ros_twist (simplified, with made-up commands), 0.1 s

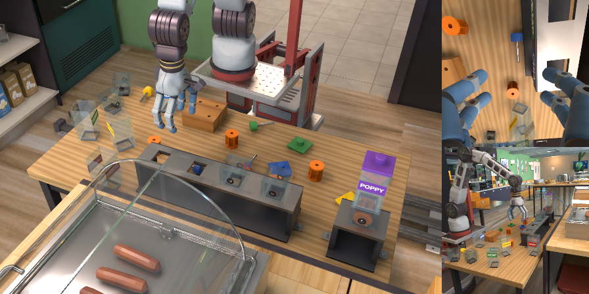R 804 111 171, 0 0 -100, 100 4 0, 73, tips 18 -45 146, 18 45 147, -18 44 146, -18 -44 147. Base. Camera 1538 699 865, -65 -40 -65, -52 86 -1

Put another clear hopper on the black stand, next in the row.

twist: {linear: {x: -0.061, y: -0.227, z: -0.018}, angular: {x: -0.02, y: 0.00, z: -0.08}}
gripper: {position: 0.074}
thumb: {thumb_x: 0.000, thumb_y: 0.000, thumb_z: 0.000}
index: {index_x: 0.000, index_y: 0.000, index_z: 0.000}
middle: {middle_x: 0.000, middle_y: 0.000, middle_z: 0.000}
ring: {ring_x: 0.000, ring_y: 0.000, ring_z: 0.000}
cmd_vel: {linear: {x: 0.000, y: 0.000}, angular: {z: 0.00}}
